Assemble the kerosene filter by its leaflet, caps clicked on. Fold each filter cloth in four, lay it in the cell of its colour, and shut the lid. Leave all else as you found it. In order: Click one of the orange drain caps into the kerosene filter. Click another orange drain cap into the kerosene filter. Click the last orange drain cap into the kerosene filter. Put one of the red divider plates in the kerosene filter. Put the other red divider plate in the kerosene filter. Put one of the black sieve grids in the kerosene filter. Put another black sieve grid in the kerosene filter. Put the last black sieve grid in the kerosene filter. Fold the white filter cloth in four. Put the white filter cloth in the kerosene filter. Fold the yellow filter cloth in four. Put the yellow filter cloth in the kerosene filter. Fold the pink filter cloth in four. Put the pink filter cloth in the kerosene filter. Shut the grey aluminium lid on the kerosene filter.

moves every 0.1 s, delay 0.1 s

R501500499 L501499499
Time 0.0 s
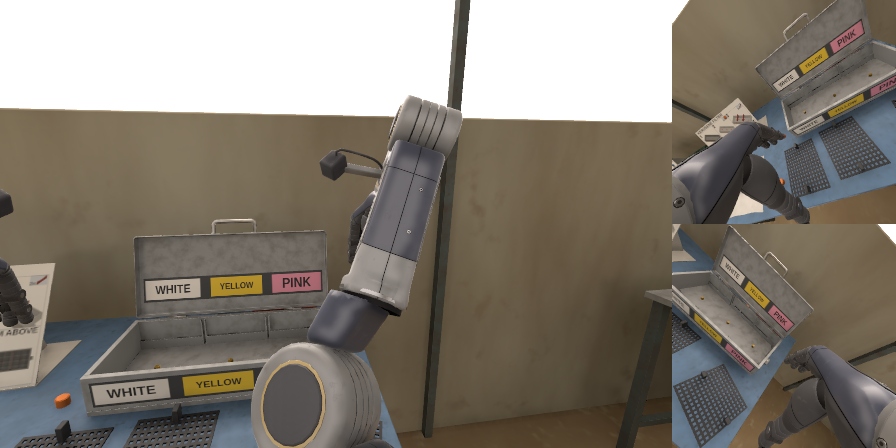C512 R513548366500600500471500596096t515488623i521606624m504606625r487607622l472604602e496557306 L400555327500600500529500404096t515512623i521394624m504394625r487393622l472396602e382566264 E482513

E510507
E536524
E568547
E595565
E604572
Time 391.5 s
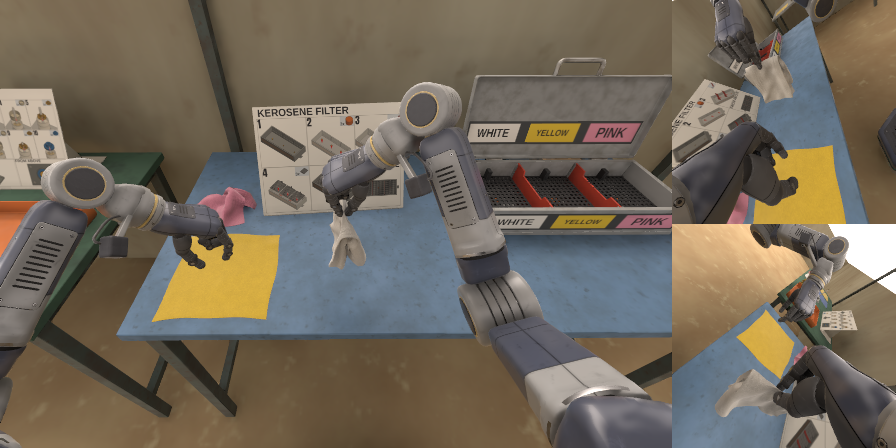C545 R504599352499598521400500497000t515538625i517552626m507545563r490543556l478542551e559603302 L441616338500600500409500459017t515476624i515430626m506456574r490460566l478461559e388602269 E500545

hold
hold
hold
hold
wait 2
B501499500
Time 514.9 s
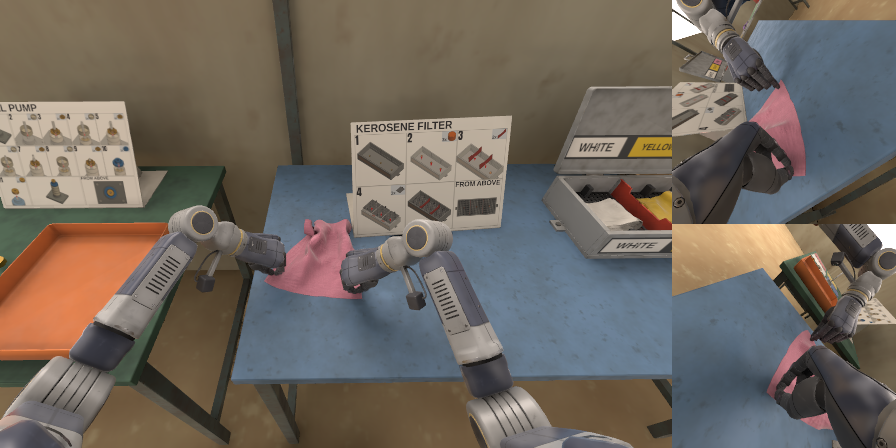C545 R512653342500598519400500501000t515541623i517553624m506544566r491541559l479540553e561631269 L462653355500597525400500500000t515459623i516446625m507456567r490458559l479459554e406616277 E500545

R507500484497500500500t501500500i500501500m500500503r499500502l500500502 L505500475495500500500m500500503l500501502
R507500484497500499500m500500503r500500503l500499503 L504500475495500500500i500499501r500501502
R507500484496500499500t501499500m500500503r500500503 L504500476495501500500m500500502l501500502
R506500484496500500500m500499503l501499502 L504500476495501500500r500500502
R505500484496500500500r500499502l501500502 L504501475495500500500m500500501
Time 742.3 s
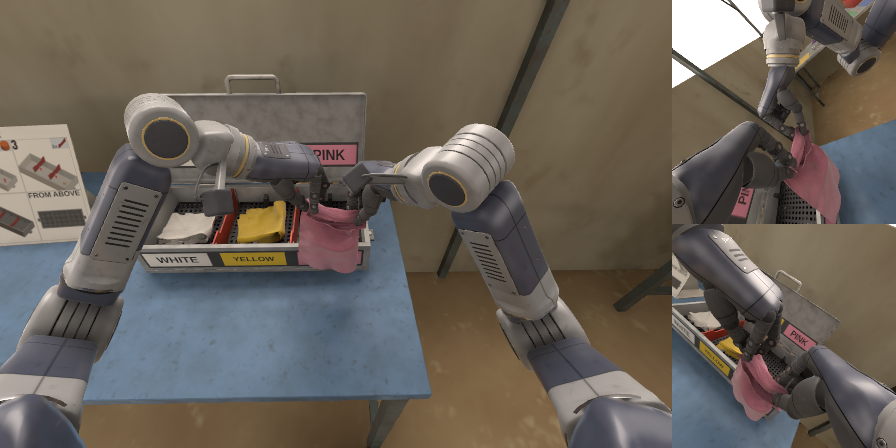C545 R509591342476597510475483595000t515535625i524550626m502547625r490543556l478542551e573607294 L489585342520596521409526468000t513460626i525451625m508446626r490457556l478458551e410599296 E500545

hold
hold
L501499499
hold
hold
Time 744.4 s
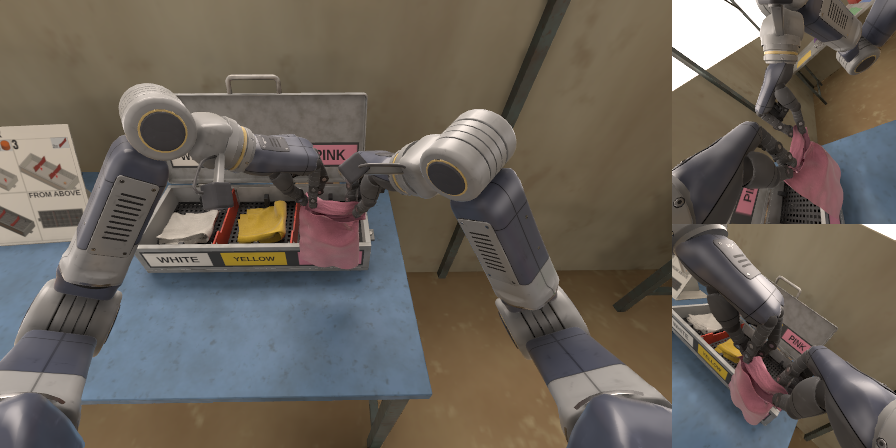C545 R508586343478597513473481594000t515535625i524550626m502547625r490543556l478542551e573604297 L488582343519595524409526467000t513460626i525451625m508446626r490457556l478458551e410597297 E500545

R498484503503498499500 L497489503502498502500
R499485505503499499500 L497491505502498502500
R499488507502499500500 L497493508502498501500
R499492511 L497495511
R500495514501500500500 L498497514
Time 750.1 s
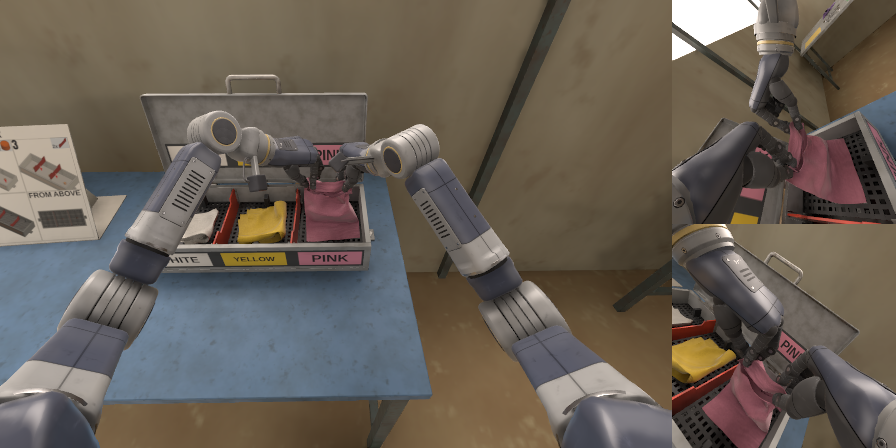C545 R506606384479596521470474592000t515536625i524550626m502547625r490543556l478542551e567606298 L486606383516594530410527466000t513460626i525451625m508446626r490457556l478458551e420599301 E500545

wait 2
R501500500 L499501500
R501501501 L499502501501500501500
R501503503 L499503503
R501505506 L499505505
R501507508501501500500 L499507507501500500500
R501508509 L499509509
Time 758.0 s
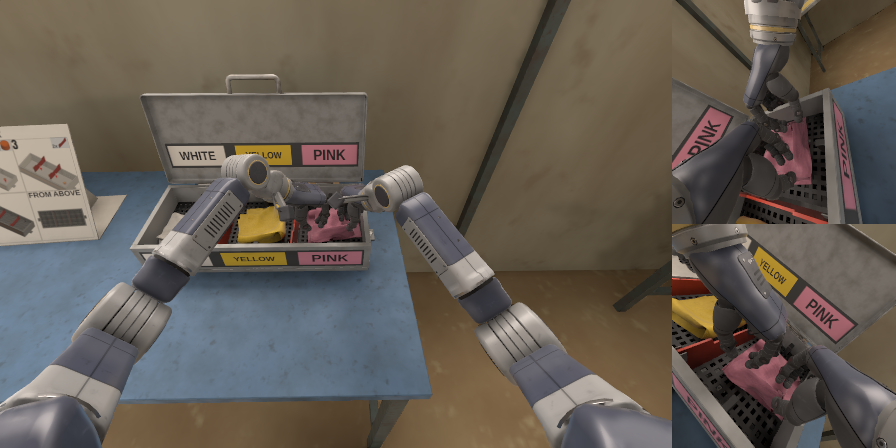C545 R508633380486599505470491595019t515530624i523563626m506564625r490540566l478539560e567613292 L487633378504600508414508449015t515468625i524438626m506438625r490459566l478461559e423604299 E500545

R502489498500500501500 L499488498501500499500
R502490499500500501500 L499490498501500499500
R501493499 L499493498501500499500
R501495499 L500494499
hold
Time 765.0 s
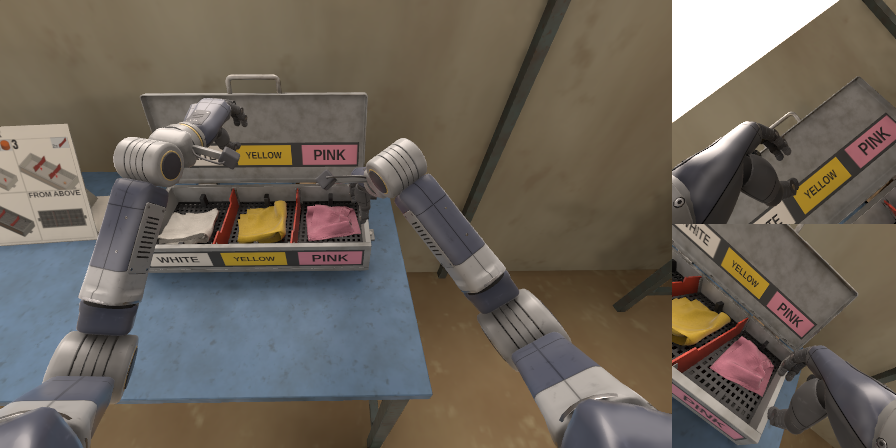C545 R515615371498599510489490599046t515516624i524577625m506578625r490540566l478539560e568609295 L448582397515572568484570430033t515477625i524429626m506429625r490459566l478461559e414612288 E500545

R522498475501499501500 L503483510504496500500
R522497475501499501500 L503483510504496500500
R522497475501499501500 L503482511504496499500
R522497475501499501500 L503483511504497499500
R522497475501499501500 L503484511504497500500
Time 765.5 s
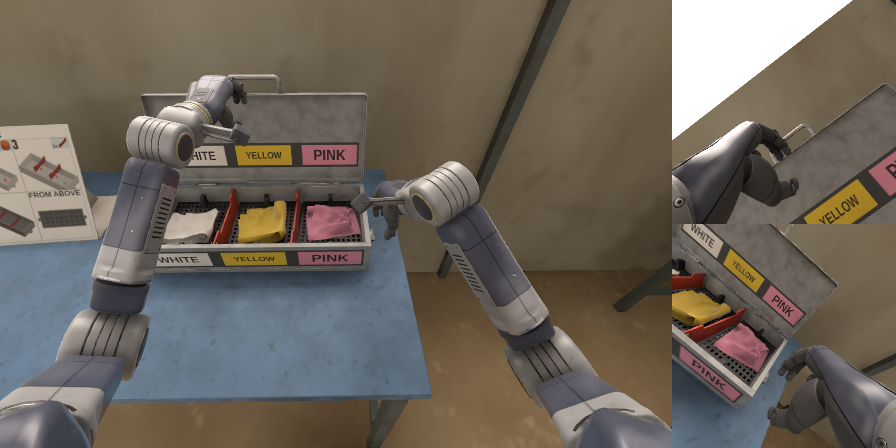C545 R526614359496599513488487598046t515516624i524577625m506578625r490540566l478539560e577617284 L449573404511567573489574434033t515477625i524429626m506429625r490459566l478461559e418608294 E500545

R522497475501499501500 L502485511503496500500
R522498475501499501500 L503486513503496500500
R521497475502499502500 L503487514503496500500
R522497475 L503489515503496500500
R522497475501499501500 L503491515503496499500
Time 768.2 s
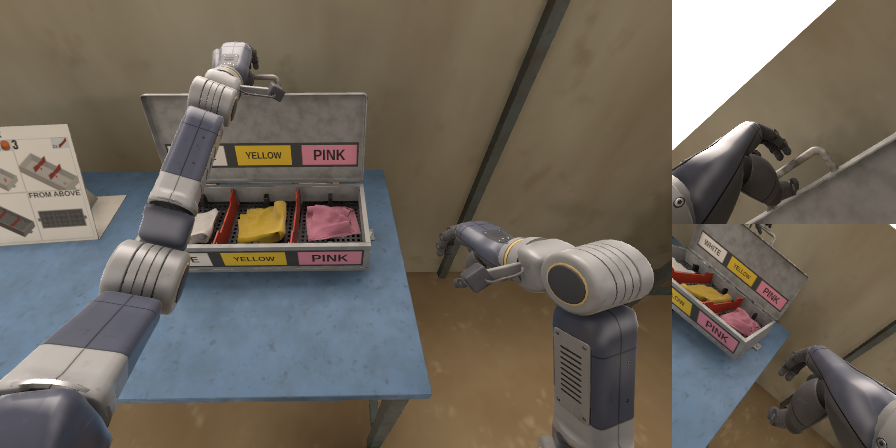C545 R552611328490598519485479597046t515516624i524577625m506578625r490540566l478539560e579631254 L453566434500561579499579439033t515477625i524429626m506429625r490459566l478461559e434590309 E500545

hold
hold
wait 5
Lt500494500i500506500m500505500
hold
Lt500494500i500506500m500505500
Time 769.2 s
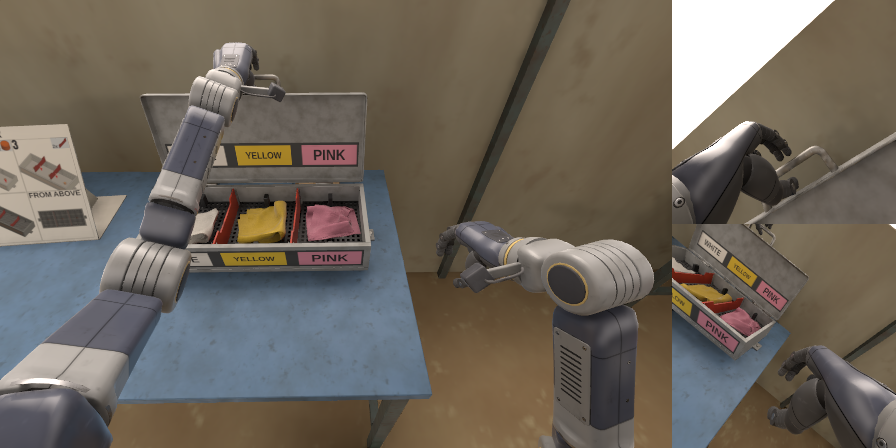C545 R552611328490598519485479597046t515516624i524577625m506578625r490540566l478539560e579631254 L452566434500561579499579439028t515475625i524432626m506431625r490459566l478461559e434590309 E500545

Lt500495500i500506500m500505500
Lt500495500i500506500m500505500
Lt500496500i500506500m500505500
Lt500495500i500506500m500505500
Lt500495500i500506500m500505500
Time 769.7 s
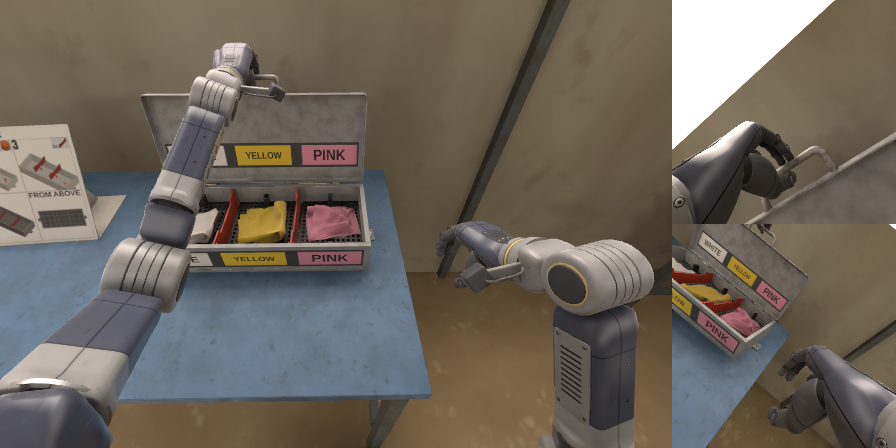C545 R552611328490598519485479597046t515516624i524577625m506578625r490540566l478539560e579631254 L452567434500561579499579439012t515467625i524441626m506439625r490459566l478461559e434590309 E500545

Lt500500499i500503500m500506500
Lt500500499i500501499m500503500
Lt501487496i498508497m499505497r500500499
Lt502476492i497513495m499509495r500500497l501500497
Lt503469488i496516494m499513493
Lr500500497
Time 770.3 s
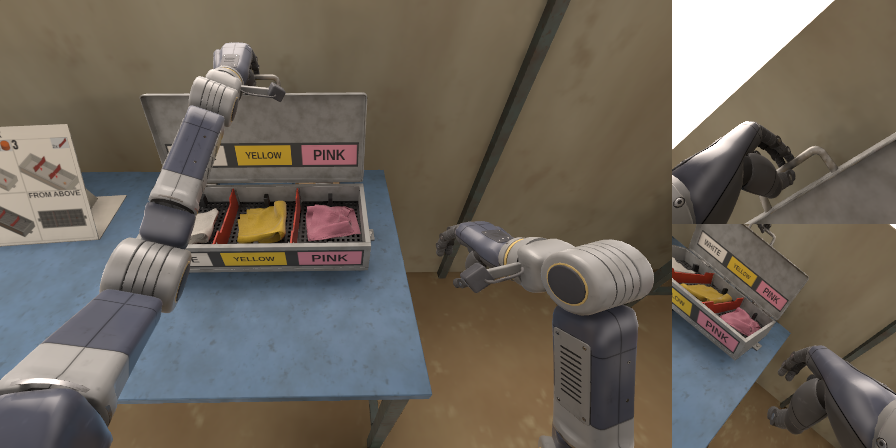C545 R552611328490598519485479597046t515516624i524577625m506578625r490540566l478539560e579631254 L452567434500561579499579439006t515465624i524444626m506443625r490459564l479461558e434590309 E500545

Li497516493m499513493r500500497l501499498
Lt504472488i498517493l501499498
Lr500500497l500500498
L499499498i497516493l500500498
Lr500499497l500500498
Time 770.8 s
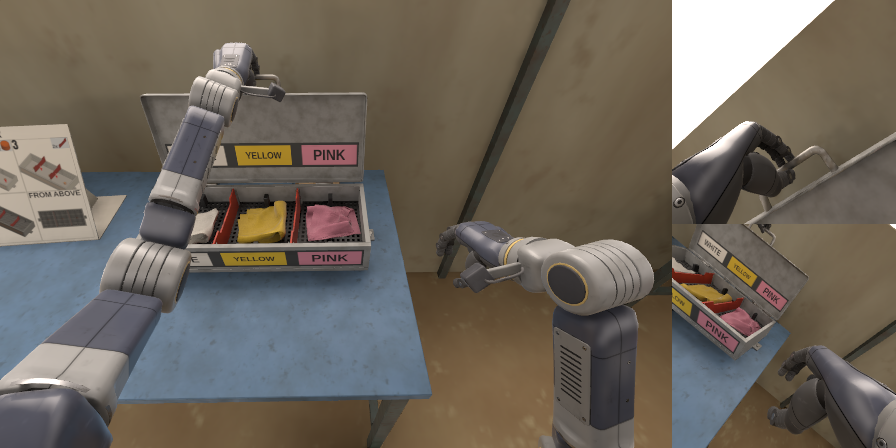C545 R552611328490598519485479597046t515516624i524577625m506578625r490540566l478539560e579631254 L452567434500561579499579439006t515464624i525444626m506443625r490460560l479460554e434590309 E500545

hold
L500498496r500499498l500499498
L500497491499500500500
L500497487r499499498
L500497485
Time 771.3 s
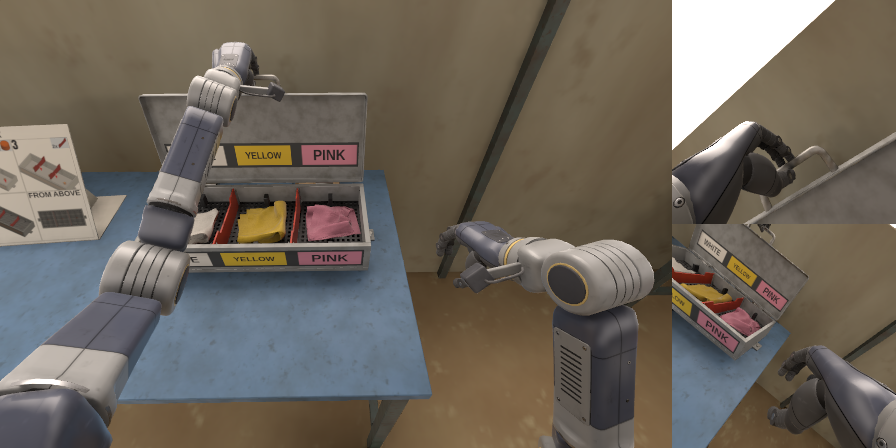C545 R552611328490598519485479597046t515516624i524577625m506578625r490540566l478539560e579631254 L452566432500562578499578438006t515465625i525444626m506443625r490458557l479459551e433591309 E500545

L500497484
L500497483499500500500e493507495
L500497481e492508495
L500498480499500500500
L500499478
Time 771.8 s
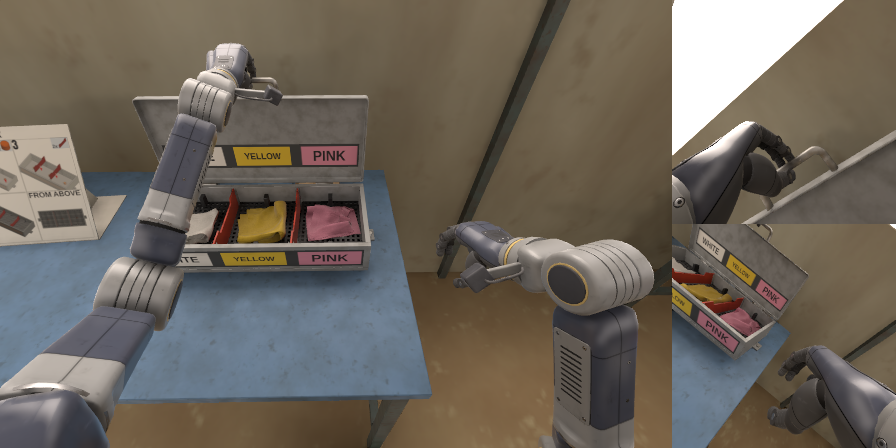C545 R552611328490598519485479597046t515516624i524577625m506578625r490540566l478539560e579631254 L452564423500562578499578438006t515465625i525444626m506444625r490458556l478459551e430596306 E500545

L500499477499500500500
L500500476498500500500
L500501475
L500503474498500500500t503470487m500511495r500499500l500499500
L500504474
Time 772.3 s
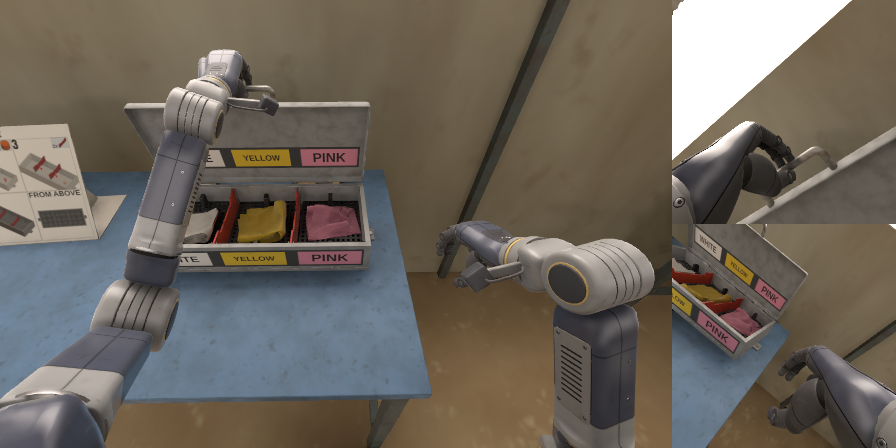C545 R552611328490598519485479597046t515516624i524577625m506578625r490540566l478539560e579631254 L452564411500564577500577436006t515466625i524445625m506444624r490458556l478459551e427603302 E500545

L500505473498500500500
L500506472
L500507471
L500508471498500500500e495513486
L500509471
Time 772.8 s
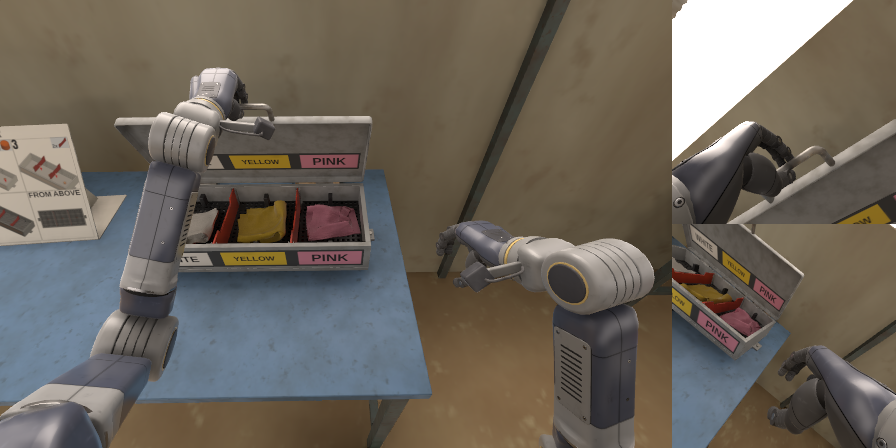C545 R552611328490598519485479597046t515516624i524577625m506578625r490540566l478539560e579631254 L452568396500565576500576435004t515465625i524446625m507445624r490457556l478458551e426612294 E500545

L500509471
L500511470499500500500
L501512470498500500500i496513495m498509496
L500513471
L500513472499501500500
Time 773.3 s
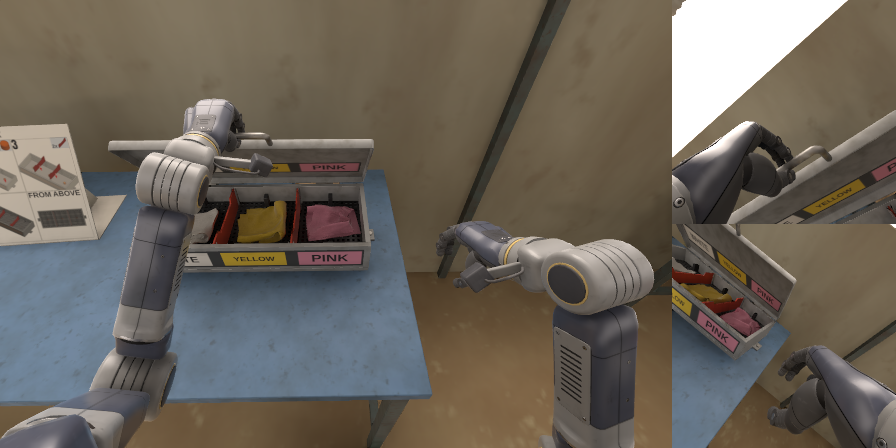C545 R552611328490598519485479597046t515516624i524577625m506578625r490540566l478539560e579631254 L452576380500568574500574432004t515465625i523446625m506445624r490457556l478458551e426621284 E500545

L500514472
L500516473499500500500
L500517474499500500500
L500517475499500500500
L500518477499500500500
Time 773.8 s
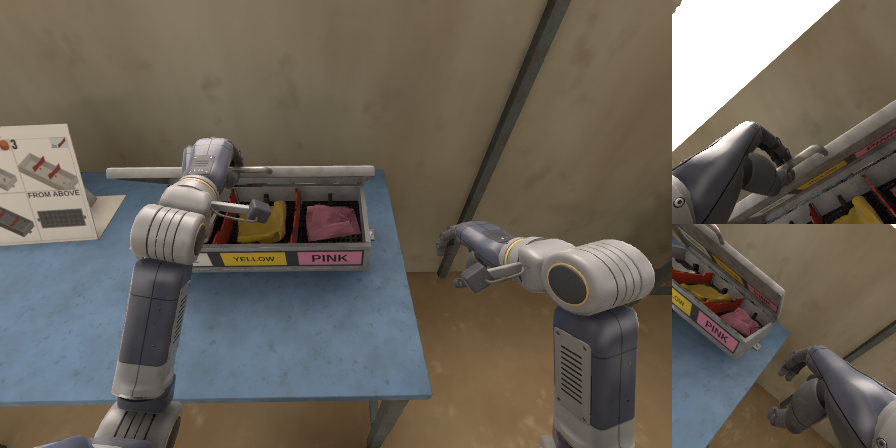C545 R552611328490598519485479597046t515516624i524577625m506578625r490540566l478539560e579631254 L452588368500569572500572431003t515464624i522446625m506445624r490457556l478458551e429631269 E500545

L500518478499500500500
L500518479499500500500
L501518480499500500500
L501518481499500500500
L500518483499500500500
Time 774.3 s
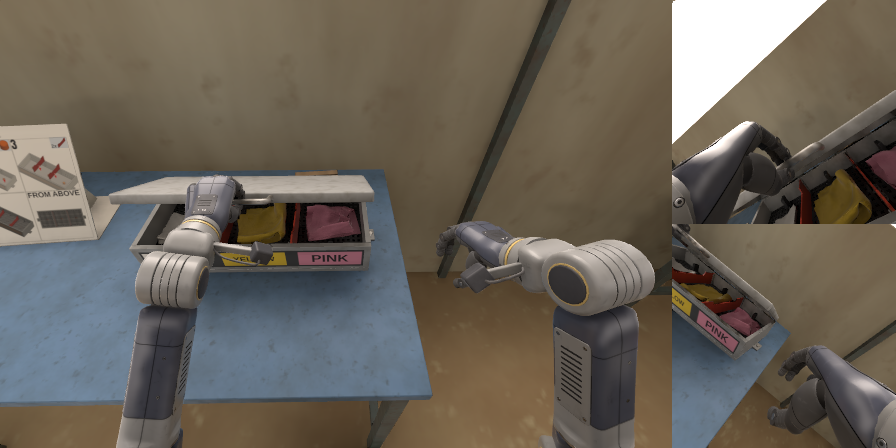C545 R552611328490598519485479597046t515516624i524577625m506578625r490540566l478539560e579631253 L452601359500571570500570429001t515462624i522446625m505445624r490457556l478458551e436637252 E500545

L500517484t501474488
L501517485499501500500
L501516486t501476489i498515494m500510495
L500515487
L500514489500500500500
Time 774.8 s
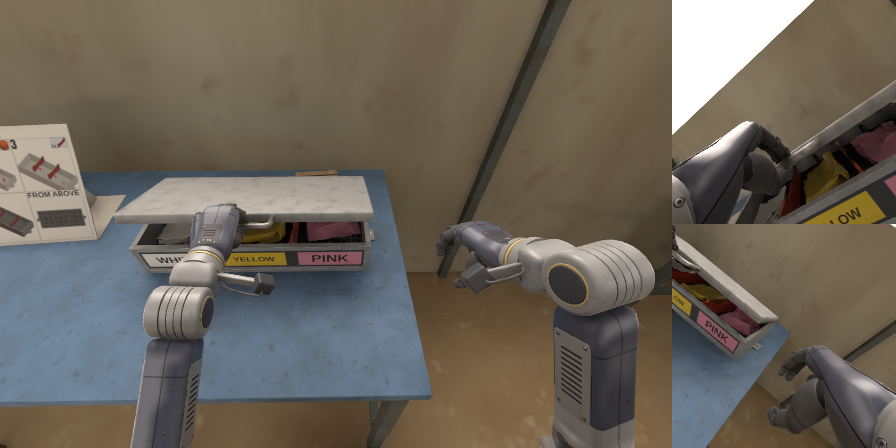C545 R552611328490598519485479597046t515516624i524577625m506578625r490540566l478539560e579631253 L452612353501572569500569428000t515459623i522445626m506445625r490457556l478458551e443639237 E500545

L501513490499500500500
L501512490t500479490i498516493
L500511491
L501510492t503478489i497515493m499510494
L501508492
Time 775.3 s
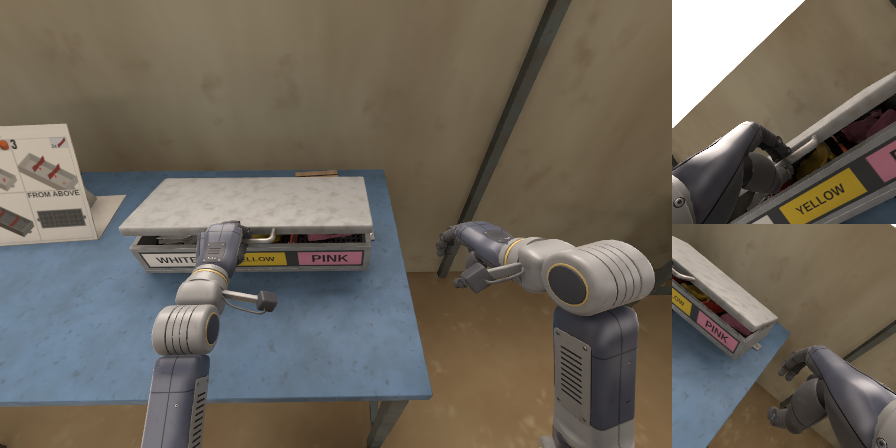C545 R552611328490598519485479597046t515516624i524577625m506578625r490540566l478539560e579631253 L452621351500573568500568427000t516458623i525445626m506447624r490457556l478458551e449638228 E500545

L501506492499500500500
hold
hold
Li497516494m499510495
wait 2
L501497495
L501499495
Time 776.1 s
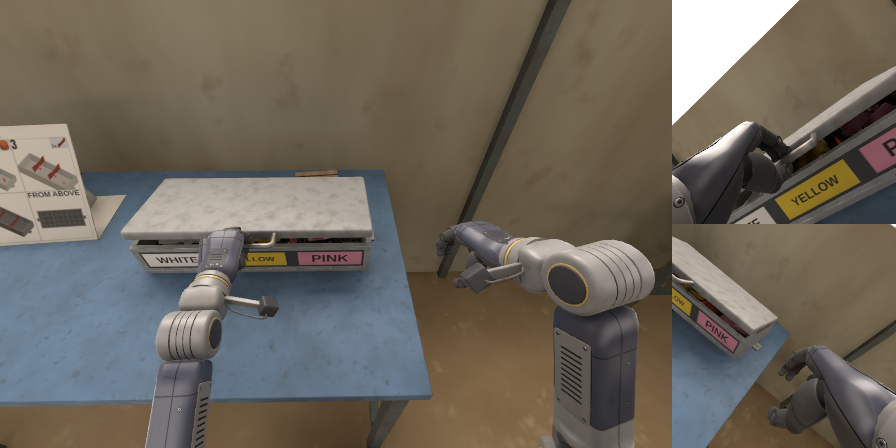C545 R552611328490598519485479597046t515516624i524577625m506578625r490540566l478539560e579631253 L452624351500574567500567426000t516456622i525444626m506447624r490457556l478458551e450637226 E500545

L501500495
L501502495
L501504496
L501505496
L501505496
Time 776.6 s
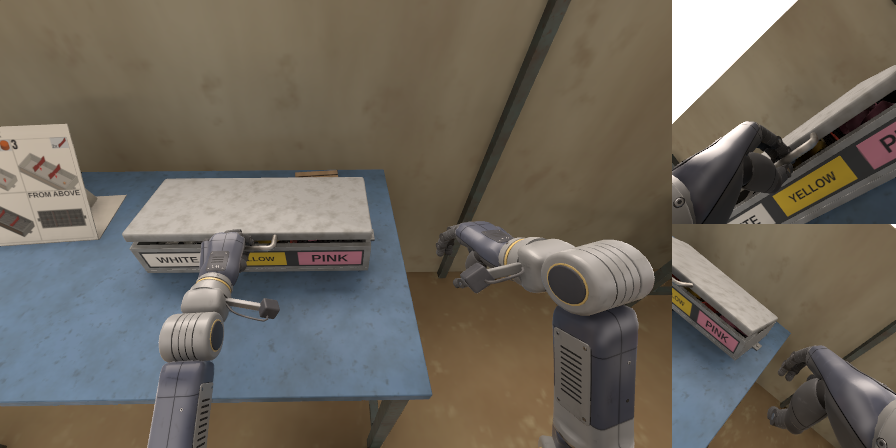C545 R552611328490598519485479597046t515516624i524577625m506578625r490540566l478539560e579631254 L452626351500574567500567426000t516456622i525445626m506448624r490457556l478458551e450637226 E500545

L501506497499501501500t502479490i495516494
L501506497
L501505497
L501506497
L500506497
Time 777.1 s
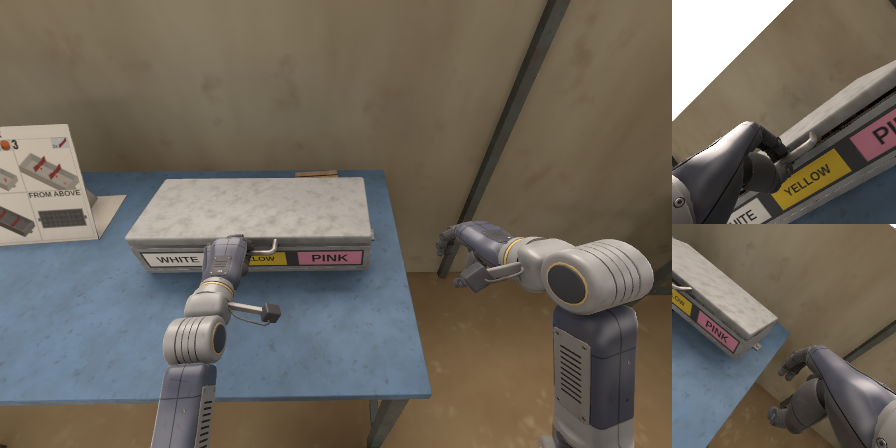C545 R552611328490598519485479597046t515516624i524577625m506578625r490540566l478539560e579631254 L452630351500574567500567426000t516456622i524445626m505449623r490457556l478458551e451637225 E500545

L500505497
L501503497
hold
L501500497
hold
hold
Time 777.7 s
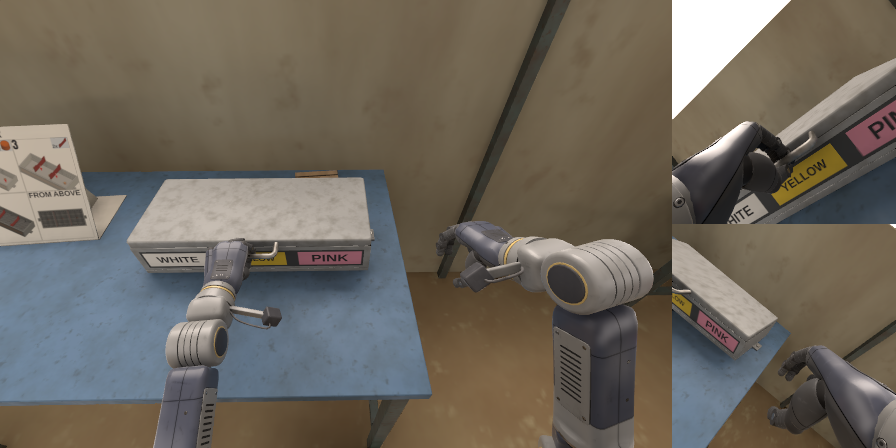C545 R552611328490598519485479597046t515516624i524577625m506578625r490540566l478539560e579631254 L452632351500574567500567426000t516455622i524445626m505449623r490457556l478458551e452637224 E500545

L500499498t501489495i499508497m500504498
L500498499t500501500i500501500m500501500
Lt500501500i500498500m500498500
L500498500t500502500i500497500m500497500
Lt500502500i500497500m500496500
L501499500t499508500i499491499m500491500r500501502l500501501
Lt499513501i499491500m500490501r500502504l501502505
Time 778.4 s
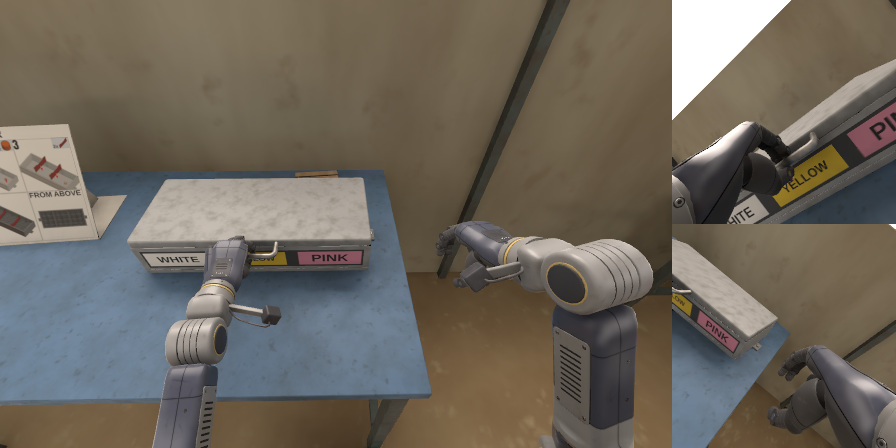C545 R552611328490598519485479597046t515516624i524577625m506578625r490540566l478539560e579631255 L452632352500574567499567426001t516460623i524442626m506445624r490457556l478458551e451637225 E500545

Lt499513501i500494499r500501503l500501503
Lt500506501m501496501r500501506l501502503
Ll501502503
L499498498t500499500r500501505
L499497497m500499500r500500502l500500502
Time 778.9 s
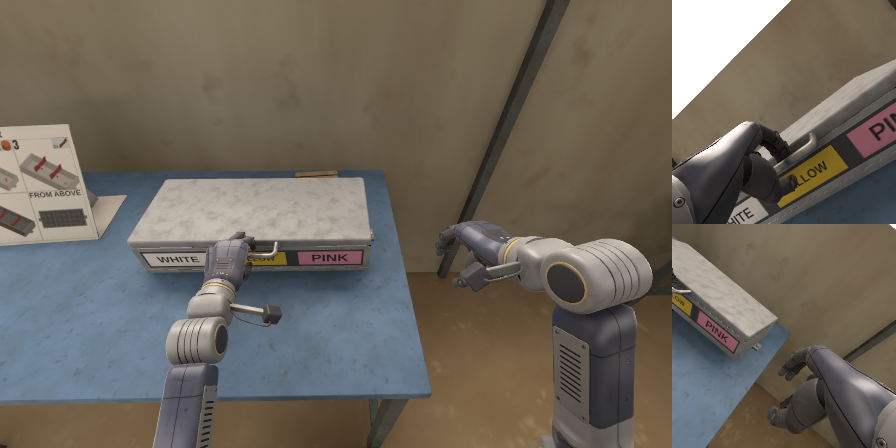C545 R552611329490598519485479597046t515516624i524577625m506578625r490540566l478539560e579631255 L452632352500574567499567426023t515473624i524434625m506435625r490459562l478461555e451637225 E500545

L500495495r500500502l500500502
L500492492
L500489490l500500501
L500488489
L500489490
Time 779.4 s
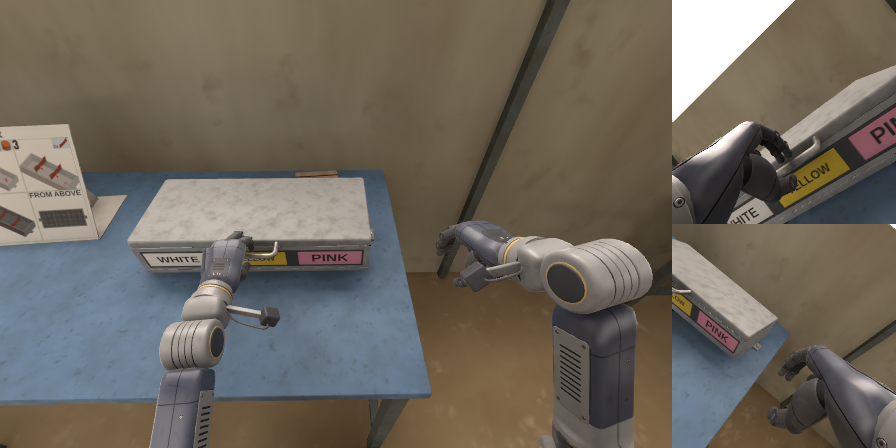C545 R552611329490598519485479597046t515516624i524577625m506578625r490540566l478539560e579631255 L452628349500574567499567426023t515472624i524434625m506434625r490460566l479462559e452637223 E500545

L500491492
L499493495e505499499
L499496496
hold
hold
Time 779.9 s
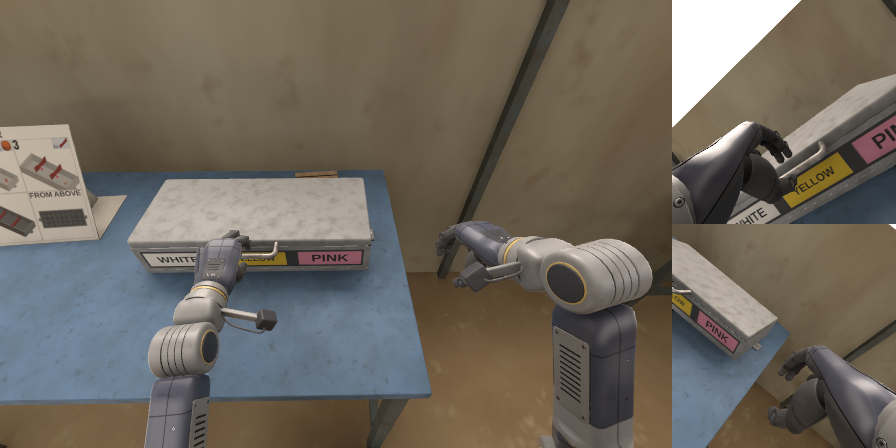C545 R552611329490598519485479597046t515516624i524577625m506578625r490540566l478539560e579631255 L452624346500574567499567426023t515472624i524434625m506434625r490460566l478462559e454636222 E500545

hold
hold
hold
L500500500
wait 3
Rt500492500i500508500m500508500 L498498498t500509500i500491500m500491500
Rt500483500i500517500m500516500 L497497498t500518500i500483500m500483500
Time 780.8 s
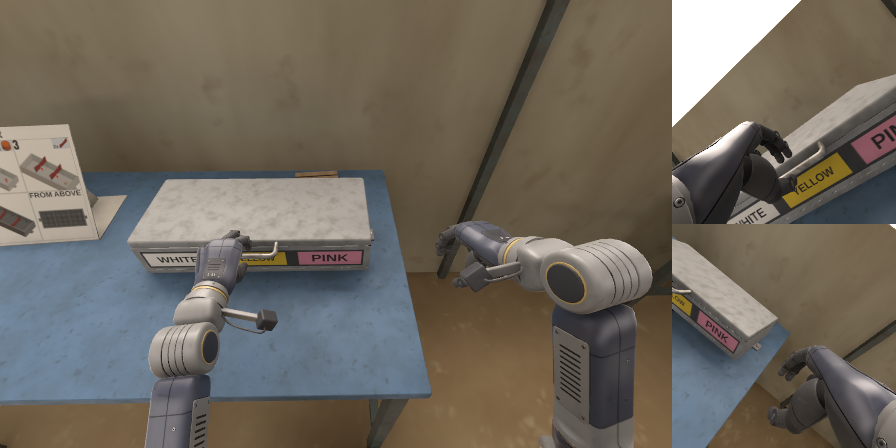C545 R552611329490598519485479597047t515516624i524577625m506578625r490540566l478539560e579631255 L452624346500574567499567426023t515472624i524434625m506434625r490460566l478462559e454636222 E500545

Rt501479501i500524500m500523500 L496496497499501500500t500524500i500476500m500476500
Rt500480499i500520499m500521500 L494493496498502500500t500525500i500474500m500474500
Rt500487498 L492491494497502500500t500522499i500479499m500476500
L491489494497502500500t500516498
L490488493497502500500i500495499
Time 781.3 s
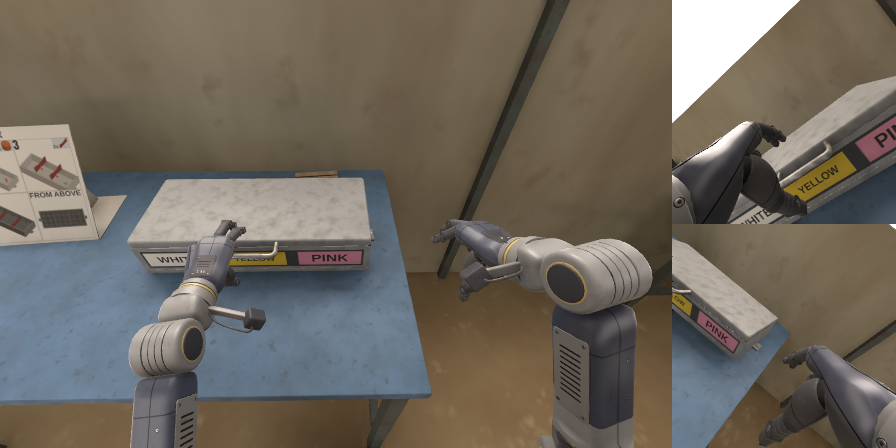C545 R552611329490598519485479597096t515489623i524604625m507606626r490540566l478539560e579631255 L449621344502577564497564423094t515507624i524399625m506397626r490460566l478462559e453636223 E500545

L490488493496503500500i500497500
L490488493496503500500t500501500
L490488493497503501500
L490488493497502501500
L490489493496502500500
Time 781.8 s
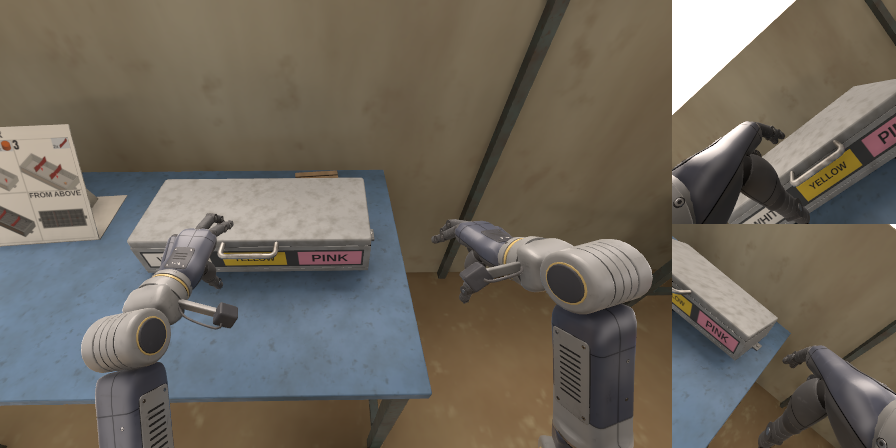C545 R552611329490598519485479597096t515488623i524604625m507606626r490540566l478539560e579631255 L444615340504581559493559420096t515513623i524395624m506394625r490460566l478462559e450638230 E500545

L489488493496503500500
L489488493497503500500
L490488493497502500500
L490488493496502500500
L490489494496503500500
